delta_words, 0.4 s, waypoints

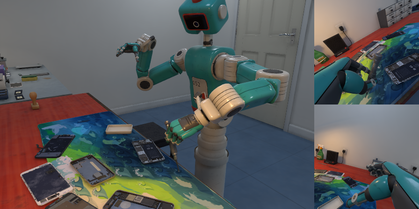R -111 110 933, -4 60 -80, -86 -43 -28, 63, tips 10 -8 81, 14 69 82, 3 70 83, -8 70 80, -19 69 68. L 33 266 528, -32 86 40, 89 11 45, 5, tips 11 -19 82, 10 -39 83, 4 -30 43, -6 -28 38, -14 -27 35. Camera 1108, 0 31 95, 100 1 0

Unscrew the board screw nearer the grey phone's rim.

R right 0 tipaway 0 L right 2 up 5 away 6 tipaway 19 ccw 13 tipleft 5 close 5t501491498i502510497m500500500r500500500l500500500
